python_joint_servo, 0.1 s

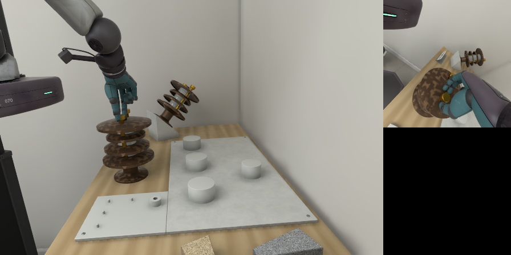R joints 36 43 49 121 8 38 -111, 354 131 1034, 1 0 -100, -35 93 0, 29, tips 15 25 124, 24 69 125, 6 69 125, -10 40 66, -22 39 60. Torso joints 835. Base. Camera 771 -494 1197, -29 91 -28, 95 29 -5
arm.servo_j([0.632, 0.752, 0.858, 2.104, 0.132, 0.664, -1.930])
arm.gripper.move(0.029)
arm.move_thumb(0.015, 0.025, 0.124)
arm.move_index(0.024, 0.069, 0.125)
arm.move_middle(0.006, 0.069, 0.125)
arm.move_ring(-0.010, 0.040, 0.066)
arm.move_little(-0.022, 0.039, 0.060)
torso.move(0.835)
base.move(0.000, 0.000, 0.000)

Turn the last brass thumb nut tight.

arm.servo_j([0.510, 0.833, 0.852, 1.947, -0.066, 0.958, -2.084])
arm.gripper.move(0.028)
arm.move_index(0.024, 0.068, 0.125)
arm.move_ring(-0.010, 0.040, 0.065)
arm.move_little(-0.021, 0.039, 0.060)
